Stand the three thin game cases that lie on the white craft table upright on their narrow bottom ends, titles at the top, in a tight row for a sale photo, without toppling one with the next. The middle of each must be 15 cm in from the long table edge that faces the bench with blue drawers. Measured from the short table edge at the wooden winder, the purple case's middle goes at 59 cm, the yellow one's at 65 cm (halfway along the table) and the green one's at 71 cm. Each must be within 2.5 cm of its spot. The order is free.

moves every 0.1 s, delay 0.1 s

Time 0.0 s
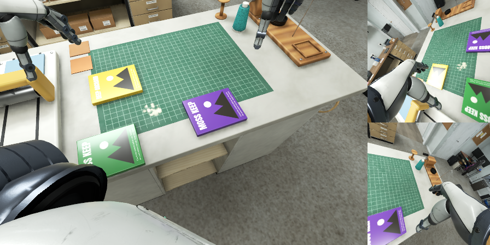C560 R546560348500600500542500591096t515488623i521606624m504606625r487607622l472604602e579527274 L434561326499600501458500409096t515512623i521394624m504394625r487393622l472396602e394559265

hold
R500498500 L500498500
R500491500e500491500 L500491500e500491500
R500483500e500482500 L500483500e500483499
R500477500e500478500 L500477500e500478501
R500474500e499477500 L500474500e500477504
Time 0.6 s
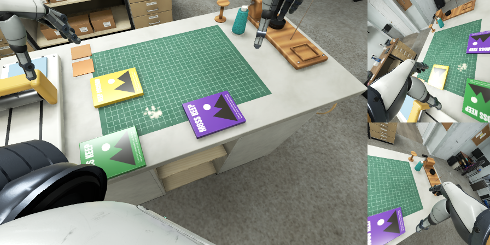C559 R546558349500600500542500591096t515488623i521606624m504606625r487607622l472604602e579524275 L435559327499600501458500409096t515512623i521394624m504394625r487393622l472396602e395557267

R500475500e499477500 L500475500e500477503
R500478500e500479500 L500479500e500479500
R500480500e500479500 L500480500e500479499
R500480500e500479500 L500480500e500479499
R500482500e501480500 L500482500e500480498
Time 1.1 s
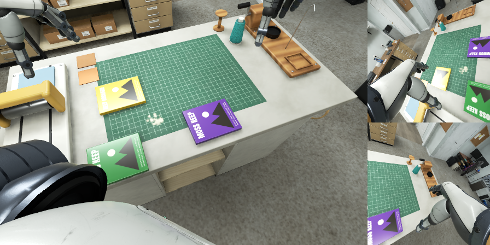C560 R547556345500600500543500591096t515488623i521606624m504606625r487607622l472604602e579523271 L435557324499600501458500409096t515512623i521394624m504394625r487393622l472396602e395556265

R500488500e502485500 L500488500e500485495
hold
hold
hold
hold
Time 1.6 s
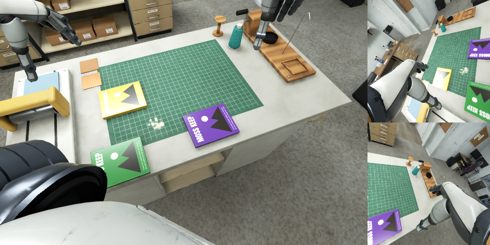C560 R548561348500600500541500591096t515488623i521606624m504606625r487607622l472604602e582527275 L437562325499600501459500409096t515512623i521394624m504394625r487393622l472396602e398560264

hold
Li500499500
Lt500505498i500494497m500497498r500499500
Lt499512494i500487493m500490494r500494497l500497498
Lt499518489i500481488m500486491r500490494l500493495
Lt502520485i500481486m500480486r500481487l498485488
Lt499512490i500486488r500486489l498484486
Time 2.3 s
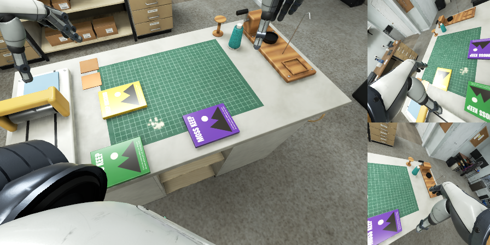C560 R548560348500600500541500591096t515488623i521606624m504606625r487607622l472604602e582527275 L437562325499600501459500409096t514527616i521381617m504382618r487386617l472392600e398559264

Lt500506493i500492492m500491492
Lr500493494
Lm500499499r500495496l499496495
hold
Le502505505
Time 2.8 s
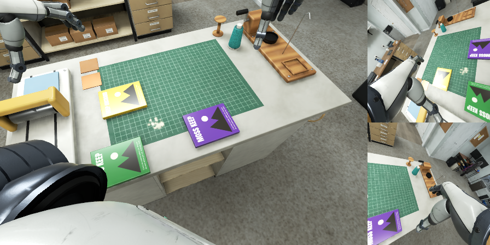C560 R548560348500600500541500591096t515488623i521606624m504606625r487607622l472604602e582527275 L437562325499600501459500409096t515536606i521370607m504370608r487370605l470377586e398559264

Le504509510
Le504510510
Le505509511
Le505509511
Le505509510
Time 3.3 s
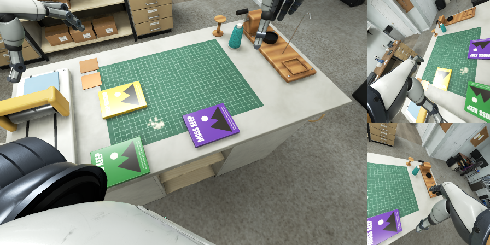C560 R548560348500600500541500591096t515488623i521606624m504606625r487607622l472604602e582527275 L437561325499600501459500409096t515536606i521370607m504370608r487369605l469376585e400564269

L500501500e505508509
R504500497 L503503501499499498500e504506505
R509500493 L507507503498498496500e501504498
R517500487 L513515506497496493500e499503491
R525501481 L519522509496493490500e500507490
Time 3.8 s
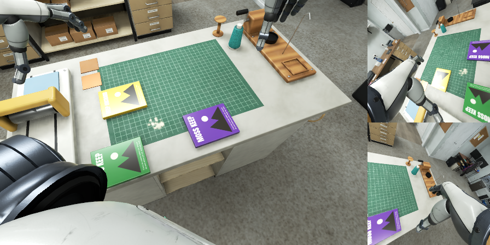C560 R551560346500600501541499591096t515488623i521606624m504606625r487607622l472604602e586527272 L439564326504600499461500408096t515536606i521370607m504370608r487369605l469376585e402567270

R530500476 L524528512496491487500e502511489
R532500474 L529533513496490486500
R532500475 L532535513497490487500
R533500475 L534537513498490488500e506515494
R532500475 L535538513499490490500e506514497
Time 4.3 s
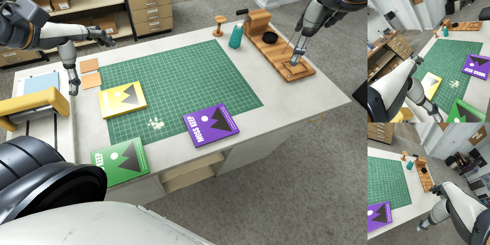C560 R569560332500600501541499591096t515488623i521606624m504606625r487607622l472604602e601529258 L457583333530595494479501402096t515536606i521370607m504370608r487369605l469376585e403573265

R530500476 L536538512499490491500
R524500481 L537538510500490493500
R517500487 L538537508501490495500
R509500493 L539536505501490498500
L538535502500491500500
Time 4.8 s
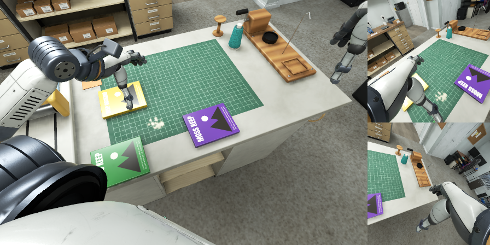C560 R581560323500600501541499591096t515488623i521606624m504606625r487607622l472604602e608531246 L477603338541591500497501400096t515536606i521370607m504370608r487369605l469376585e406577271

L539535499500491501500e527528520
L540534496500490503500e540542514
L544533493500490506500e550546511
L543532491500490508500
L542532489499490510500
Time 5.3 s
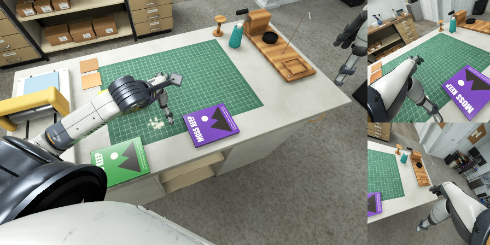C560 R581560323500600500541499591096t515488623i521606624m504606625r487607622l472604602e608531246 L497620336535594505514500401096t515536606i521370607m504370608r487369605l469376585e429597278

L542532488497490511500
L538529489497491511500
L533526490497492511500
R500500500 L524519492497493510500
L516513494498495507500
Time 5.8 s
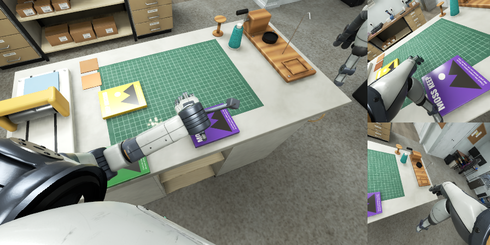C560 R581560323500600500541499591096t515488623i521606624m504606625r487607622l472604602e608531246 L516636331514599504531500405096t515536606i521370607m504370608r487369605l469376585e458606280

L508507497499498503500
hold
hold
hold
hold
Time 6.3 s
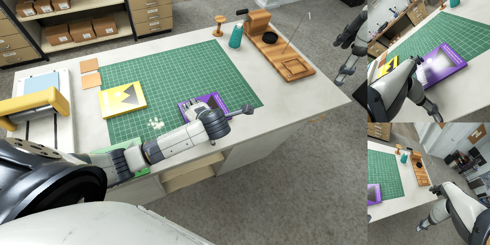C560 R581560323500600500541499591096t515488623i521606624m504606625r487607622l472604602e608531246 L519639330510599503534500406096t515536606i521370607m504370608r487369605l469376585e461606280

hold
L499500501
L498499506
L496498513
L492498522
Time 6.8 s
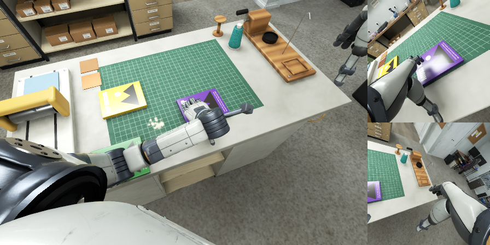C560 R581560323500600500541499591096t515488623i521606624m504606625r487607622l472604602e608531246 L519638331510599503534500406096t515536606i521370607m504370608r487369605l469376585e461606281

L490498530500499500500
L489499533e495492517
L490501531
L492502523
L495502513
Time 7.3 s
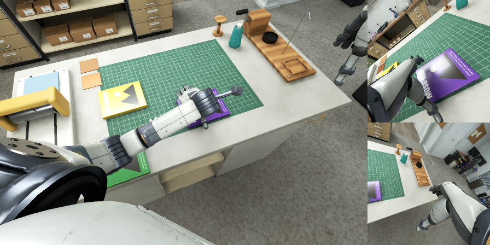C560 R581560323500600500541499591096t515488623i521606624m504606625r487607622l472604602e608531246 L513638347510599503535500406096t515536606i521370607m504370608r487369605l469376585e459602288

hold
L499500502
hold
hold
L500502498
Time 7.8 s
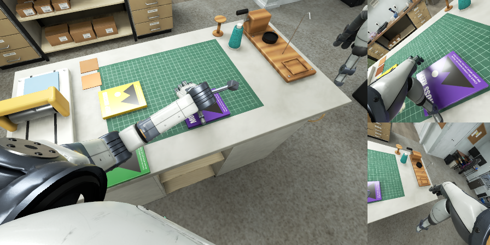C560 R581560323500600500541499591096t515488623i521606624m504606625r487607622l472604602e608531246 L512639349510599504535500406096t515536606i521370607m504370608r487369605l469376585e459602289

L499504497
L499508496501500500500
L499510497
L499511498
L500511499
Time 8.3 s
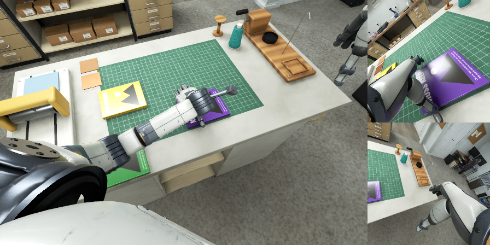C560 R581560323500600500541499591096t515488623i521606624m504606625r487607622l472604602e608531246 L512643348510599504535501406096t515536606i521370607m504370608r487369605l469376585e458603287

L500508500
L500505500500499499500
hold
L500501500500500500500
hold
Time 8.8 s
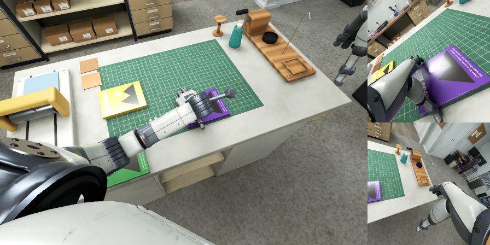C560 R581560323500600500541499591096t515488623i521606624m504606625r487607622l472604602e608531246 L512645348510599504535501406096t515536606i521370607m504370608r487369605l469376585e458603286

Lt500496505i500505505m500505505r500505504l502505506
hold
Li500506505m500505504r500505504l502505505
Lt500497502i500507505m500506504r500504504l501505505
Lt500497502i500507505m500506504r500504504l501504504
Lt500497502i500506504m500505504r500505504l500504503
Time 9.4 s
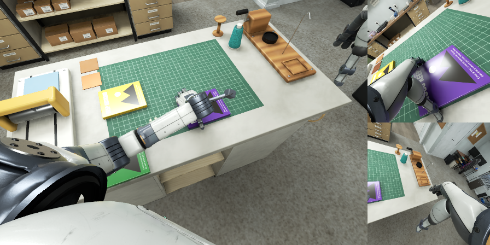C560 R581560323500600500541499591096t515488623i521606624m504606625r487607622l472604602e608531246 L512645348510599504535501406096t515531611i521377613m504377615r487376610l472383592e458603286

Lt500502499i500500499m500505504r500506504l500505504
Lt500497502i500504502m500501500r500507504l500502502
Lt500487507i500509504m500503500
Lt501477511i500514506m500507501
Lt501475511i500515506r500504502
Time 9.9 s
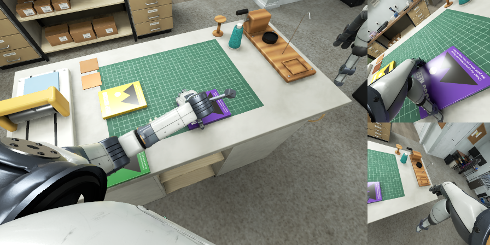C560 R581560323500600500541499591096t515488623i521606624m504606625r487607622l472604602e608531246 L512645348510599505535501406096t516529613i521381615m504381617r487382615l472387596e458603286

Lt500475510i500517507m500509503r500505502l500502501
Lr500506502l500502502
hold
L500502500m500509503
hold
L500501500
L500500500t499477508m500510502r501506502
L500498500
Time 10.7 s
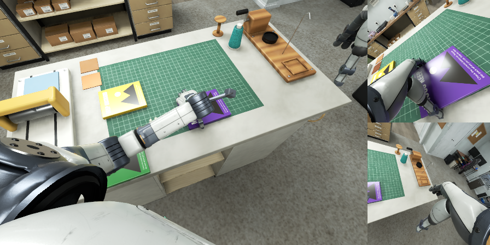C560 R581560323500600500541499591096t515488623i521606624m504606625r487607622l472604602e608531246 L512645348510599504535500406096t517527615i521380616m504381618r487382615l472390598e458603286

L500496500501500500500t498478508i500518507
L500495501
L500493500503502501500t496479508m501510503
L501488499506506502500
L502486498508509504500
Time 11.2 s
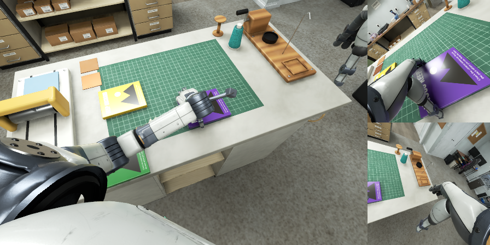C560 R581560323500600500541499591096t515488623i521606624m504606625r487607622l472604602e608531246 L512641348509599509531505405096t515527615i521381616m504381618r488381614l472390598e456603286

L502486499510511504500t498480507
L502487499512513504500
L502487498513514505500
L502487498513513505500
L502487498512513504500t497481507m500511503r500507503e483494503
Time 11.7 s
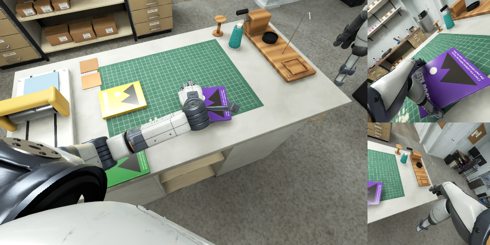C560 R581560323500600500541499591096t515488623i521606624m504606625r487607622l472604602e608531246 L513634347504596529507529404096t516527615i521381616m504381618r488381614l472390598e449602286

L502488498512513504500e482493504
L501488498513513505500
L501488497512513505500
L502488498512513504500t497482507r500508503
L502488499513513504500
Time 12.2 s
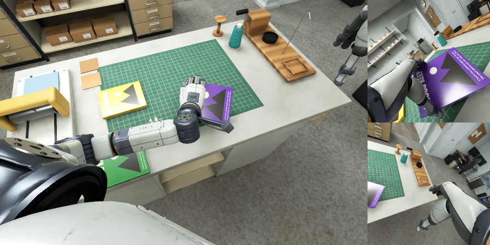C560 R581560323500600500541499591096t515488623i521606624m504606625r487607622l472604602e608531246 L514627347506587549480549415096t515527615i521381616m504381618r488382614l472390598e440598287

L502489499513513505500
L502489498512514505500t498483506i499517506m501511503
L501489498512513504500
L501489498512513504500
L502490498512513505500t497484506r501509504
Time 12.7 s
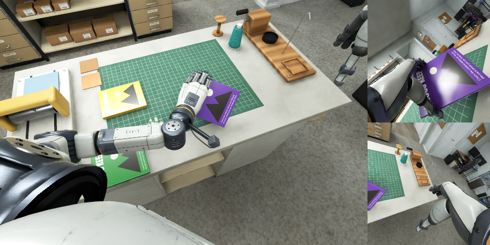C560 R581560323500600500541499591096t515488623i521606624m504606625r487607622l472604602e608531246 L515620346513574566456564437096t516527615i521381616m504381618r487382614l472390598e431594288

L502490499512513505500
L501490499512513504500
L501491499512513504500t495485506r501510504
L501491499513513505500
L501491500513513505500e489486506
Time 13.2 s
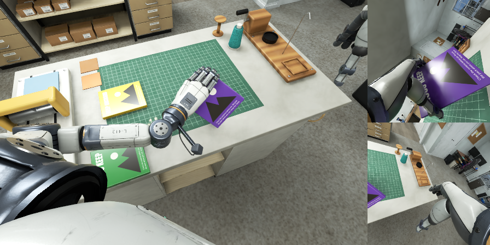C560 R581560323500600500541499591096t515488623i521606624m504606625r487607622l472604602e608531246 L517614346524559577437570466096t516527615i521381616m504382618r488382615l472390598e424588289

L501491500512514504500
L501492500512514504500
L501492499513513504500t496486505r500511504
L502492499513513504500
L502493499512513505500
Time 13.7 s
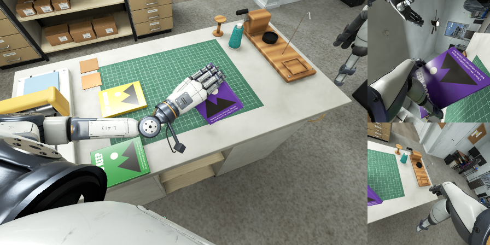C560 R581560323500600500541499591096t515488623i521606624m504606625r487607622l472604602e608531246 L518609345540542581427568501096t516527615i521381616m504382618r487382615l472390598e419581291

L501494500512513505500
L501495500512514504500
L501496500513514505500
L502497500513514505500
L502498499512513504500
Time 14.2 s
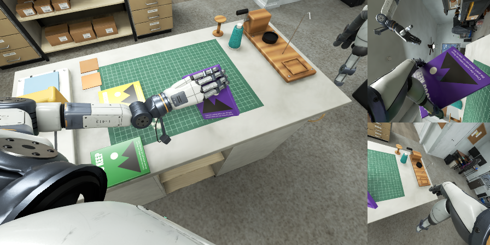C560 R581560323500600500541499591096t515488623i521606624m504606625r487607622l472604602e608531246 L519607345559527576425555538096t517527615i521381616m504382618r487383615l472390598e418574296

L501500499512513504500
L501501500512513505500
L501502500512514505500t494486505i500517506m501512503r501512504
L502504500513514505500
L502505500513513505500e511490515
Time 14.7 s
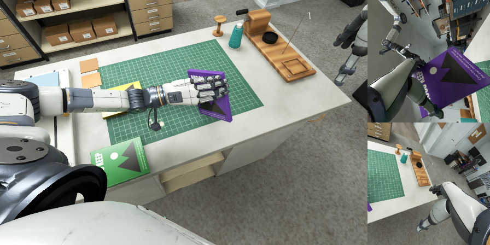C560 R581560323500600500541499591096t515488623i521606624m504606625r487607622l472604602e608531246 L520608345573518566433538564096t517527615i521381616m504382618r488383615l472390598e421570302

L502506501512513505500e513488517
L501506501512513505500e515488517
L501508501512513505500e517491516
L501508501513513505500e517489515
L501508501512513505500e518491514
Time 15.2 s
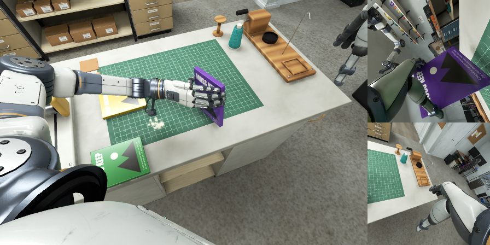C560 R581561323500600500541499591096t515488623i521606624m504606625r487607622l472604602e608531246 L521612345587511547452512587096t517527615i521381616m504382618r488383615l472390598e429564311

L501508502512512505500e518493512
L501507501510510504500e516495510
L501505501507507503500e512496507
L501503501504504501500e508497504
Lt493485505r501513505
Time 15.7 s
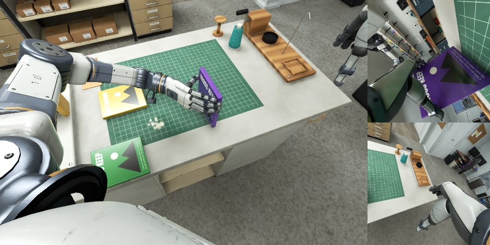C560 R581561323500600500541499591096t515488623i521606624m504606625r487607622l472604602e608531246 L522615345593510536464498593096t517527615i521381616m504382618r488383615l472390598e437561316

hold
hold
L499500500499500501500
L498502499499499503500m501513503r501515505
L497503498
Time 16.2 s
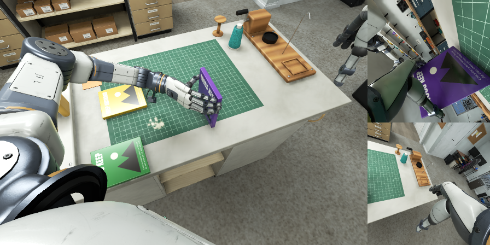C560 R581561323500600500541500591096t515488623i521606624m504606625r487607622l472604602e608531246 L522615345592512536464498593096t516527615i521381616m504382618r488382616l472390598e437560316

L498504499e501497501
L499504500e505498503
L500503501
L500503500
L500503499
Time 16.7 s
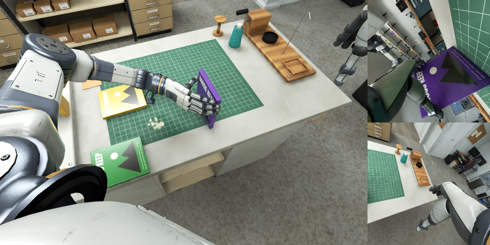C560 R581560322500600501541499591096t515488623i521606624m504606625r487607622l472604602e608531246 L521617344592512536464498593096t516527615i521381616m505382618r488383616l472390598e438560317

L500504500500500501500
L500500500500500500500
hold
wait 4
L500500500500500501500t498490504i500512505m500509503r501508503
Lt499497501i500503502m500503501r500503501
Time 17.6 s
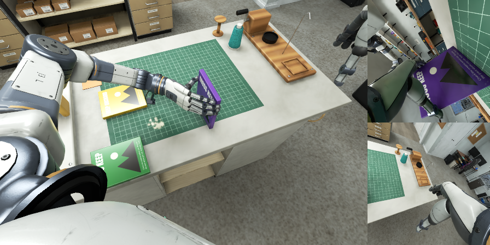C560 R581560323500600500541499591096t515488623i521606624m504606625r487607622l472604602e608531246 L521617345592513537463498593096t515527615i521381616m504382618r488382616l472390598e438560317

Lt500501499i500499499m500499499r500499499l500499499
Lt499504497i500497497m500497497r500497498l500497497
Lt498506495i500496496m500495495r500495496l500493494
Lt499510489i500491491m500492492r500490491l498487487
Lt500507492i500492493m500491492r500493493
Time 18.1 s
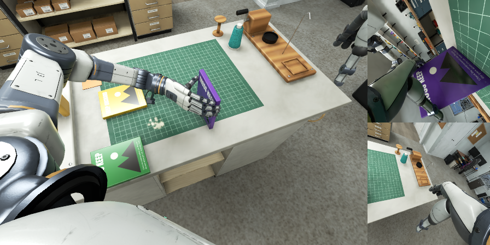C560 R581560323500600500541499591096t515488623i521606624m504606625r487607622l472604602e608531246 L521617344592513537463497593096t515533610i521375611m504375613r487375610l471382591e437560317

Lt501503496i500495496m500494495r500493494l498493492
Lt501500500r500497497
hold
hold
hold
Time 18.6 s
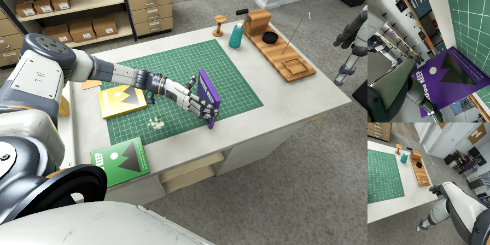C560 R581560323500600500541499591096t515488623i521606624m504606625r487607622l472604602e608531246 L521617344592513537463497593096t515536606i521370607m504369608r487369604l469375583e437560317

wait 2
L497500499
L492499497
L487498496498498499500
L483498496496495498500
L481498497493492497500
L481498498490490496500
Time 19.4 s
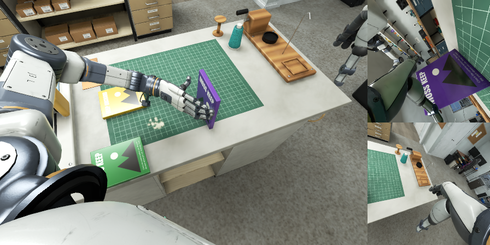C560 R581560323500600500541499591096t515488623i521606624m504606625r487607622l472604602e608531246 L515616343590513541459502591096t515536606i521370607m504369608r487369604l469375583e431559314

L481498500488488496500
L481498501488486495500
L481498501488486495500
L481498501488487495500
L482499502488487495500
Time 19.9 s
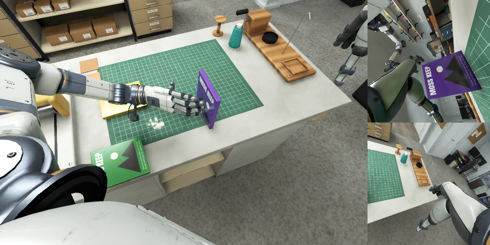C560 R581560323500600500541499591096t515488623i521606624m504606625r487607622l472604602e608531246 L504615343580517558439525575096t515536606i521370607m504369608r487369604l469375583e421559307

L482500503487486495500
L482500503487486495500
L482500503488486495500
L482501503488486495500
L482502503488487495500
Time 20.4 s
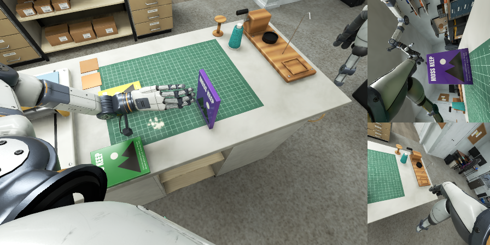C560 R581560323500600500541499591096t515488623i521606624m504606625r487607622l472604602e608531246 L493615345564526572426547549096t515536606i521370607m504369608r487369604l469375583e414558301

L482503503488487495500
L482503503488486495500
L482503503487486495500
L482504503487486495500
L483504504488487495500
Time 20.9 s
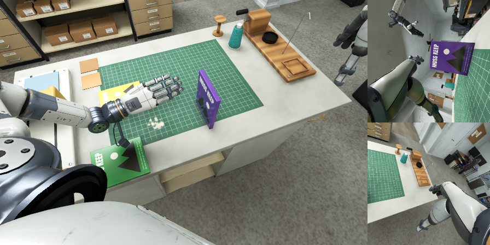C560 R581560323500600500541499591096t515488623i521606624m504606625r487607622l472604602e608531246 L483617347547539579423562516096t515536606i521370607m504369608r487369604l469375583e410556296

L483504504488487496500
L483504504488486496500
L482505504488486495500
L482505504487486495500
L483505504488487495500
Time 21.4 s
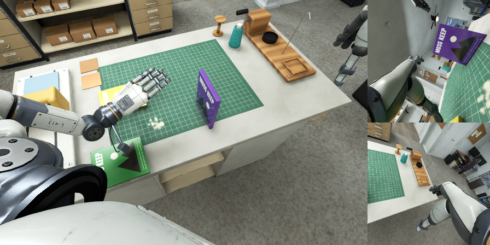C560 R581560323500600500541499591096t515488623i521606624m504606625r487607622l472604602e608531246 L472621349529555578431569477096t515536606i521370607m504369608r487369604l469375583e407554293

L482505504488486495500
L482505505487486495500
L482505505487486496500
L483505505488486496500
L483506505488487495500
